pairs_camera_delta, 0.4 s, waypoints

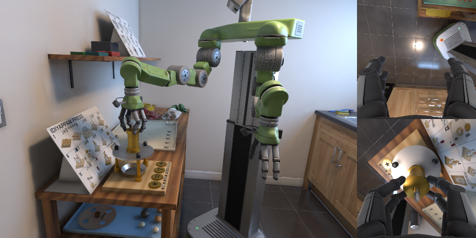R -196 42 947, -3 96 29, -79 -20 58, 42, tips 19 -29 146, 18 29 146, -18 29 146, -18 -29 147. L 298 164 783, -3 96 26, 3 -26 97, 126, tips 18 74 147, 18 -74 146, -18 -74 147, -18 74 147. Base. Camera 1378, 4 -96 -26

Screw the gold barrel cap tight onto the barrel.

R: position x=+0 y=+0 z=+0 rotation rx=-1.4 ry=+49.2 rz=+14.7 grip=-15 thumb thumb_x=+0 thumb_y=+4 thumb_z=-1 index index_x=+0 index_y=-5 index_z=-1 middle middle_x=+0 middle_y=-7 middle_z=-1 ring ring_x=+0 ring_y=+7 ring_z=-1 | L: position x=+0 y=+0 z=+0 grip=-1 thumb thumb_x=+0 thumb_y=+0 thumb_z=+0 index index_x=+0 index_y=-1 index_z=+0 middle middle_x=+0 middle_y=+0 middle_z=+0 ring ring_x=+0 ring_y=+0 ring_z=+0 | base forward=+0 left=+0 turn_left=+0.0
